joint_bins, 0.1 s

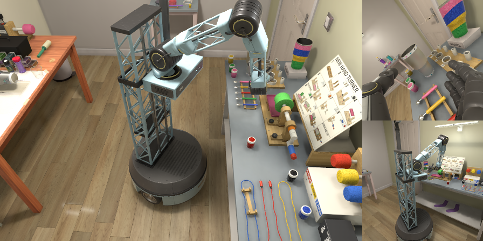R joints 7 50 24 125 81 59 -39, 484 386 170, -22 95 -23, 77 3 -64, 123, tips 0 -74 176, 30 71 179, 0 72 178, -30 71 178. Torso joints 531. Base. Camera 743 -1064 1132, -35 62 -70, 88 47 -3

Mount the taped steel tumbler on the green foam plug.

118 130 129 118 116 128 114 206 128 128 128 128 128 128 128 128 128 128 128 128 128 128 128 128
